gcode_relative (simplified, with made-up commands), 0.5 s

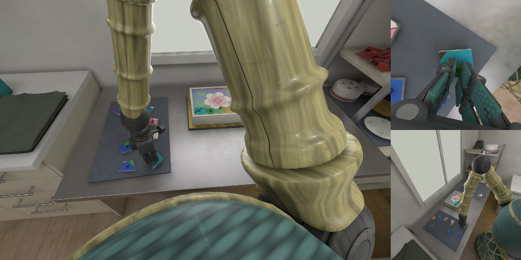R 511 -68 841, 0 0 -100, -98 18 0, 11. Base. Head -32 50. Camera 117 -40 1430, 55 -34 -77, -52 -85 0

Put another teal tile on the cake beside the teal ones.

G91 G1 X30.3 Y-61.7 Z78.2 A0.2 B0.2 C-24.1 S9.4
